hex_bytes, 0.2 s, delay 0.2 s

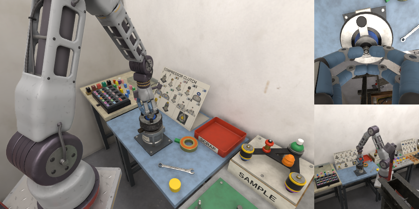R -80 500 669, 0 100 1, 49 1 -87, 8, tips 18 -12 130, 18 12 130, -18 6 130, -18 -6 129. Base. Camera 709, -3 56 83, 100 6 0

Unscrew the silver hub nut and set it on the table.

8168597F48027FE2C1FFF800800800800800800800800800800800800800800800
